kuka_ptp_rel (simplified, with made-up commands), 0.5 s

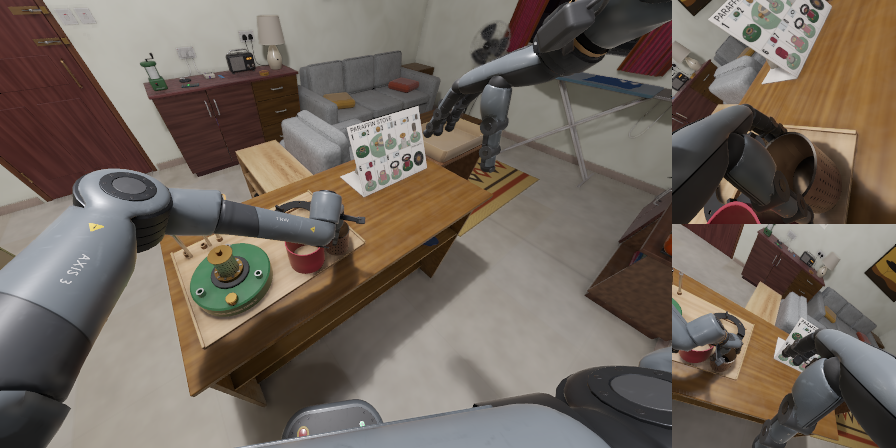R joints 37 91 6 114 -83 91 -157, 439 -245 486, 0 0 -100, 97 25 0, 96, tips 17 -13 122, 29 106 123, 6 107 125, -18 107 121. L joints 88 27 -108 86 46 -47 93, 627 -73 99, 0 1 -100, -98 22 0, 93, tips 17 7 123, 28 -101 125, 6 -105 125, -13 -40 67. Torso joints 703. Camera 129 -10 658, 68 -8 -73, -12 -99 0

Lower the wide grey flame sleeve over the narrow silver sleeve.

R: PTP_REL {A1 -0.05, A2 0.00, A3 0.07, A4 0.01, A5 0.01, A6 0.02, A7 0.00}
L: PTP_REL {A1 -0.05, A2 -0.03, A3 -0.01, A4 -0.04, A5 -0.05, A6 0.01, A7 0.02}
L: GRIP(89.3)
L: SET_thumb({thumb_x -0.1, thumb_y 3.7, thumb_z -0.6})
L: SET_index({index_x 0.3, index_y -5.1, index_z -0.8})
L: SET_middle({middle_x 0.0, middle_y 5.5, middle_z -0.1})
